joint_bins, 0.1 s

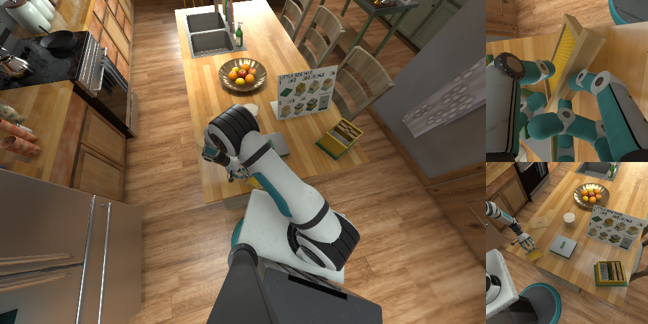R joints -62 62 96 -26 65 23, 325 280 106, 7 -71 -70, 53 62 -58, 35, tips 0 -35 147, 15 -3 147, -13 -17 93, -15 15 150, -33 -11 147. Torso joints 964. Base. Camera 0 208 967, 40 12 -91, 29 -96 0

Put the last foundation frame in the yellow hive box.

136 118 134 139 122 132 32 128 128 128 128 128 128 128 128 128 128 128 128 128 128 128 128 128 128 128
